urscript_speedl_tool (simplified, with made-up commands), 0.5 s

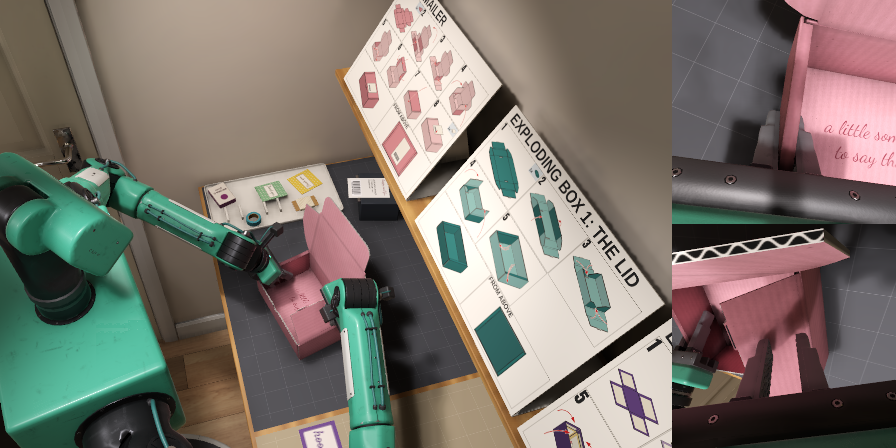R 33 1206 759, -21 91 36, 44 42 -79, 23. L -83 1305 944, 51 81 30, 50 1 -87, 9. Base. Camera 1335, 3 76 65, 100 -4 0

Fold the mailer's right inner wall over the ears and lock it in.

right: speedl(in_tool([-0.005, 0.005, 0.069, -0.72, 0.43, -0.09]), a=5)
right: rq_move(100)
left: speedl(in_tool([0.000, -0.001, 0.000, 0.00, 0.00, 0.00]), a=5)
left: rq_move(237)
set_base([0.000, 0.000, 0.000])
